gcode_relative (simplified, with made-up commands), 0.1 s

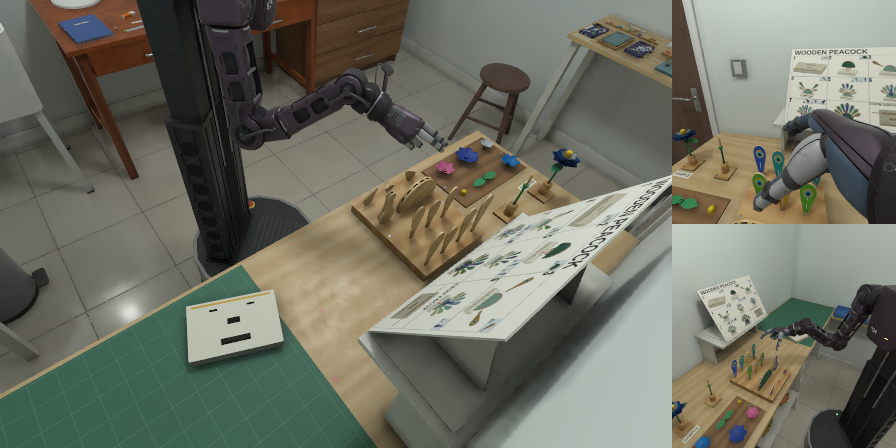R 520 -235 248, 67 28 -69, 59 -77 27, 81, tips 13 -11 103, 20 89 104, 5 90 105, -9 33 56, -18 32 51. Base. Camera 370 -958 791, -2 63 -78, 99 13 8

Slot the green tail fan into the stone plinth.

G91 G1 X0.0 Y0.0 Z-7.5
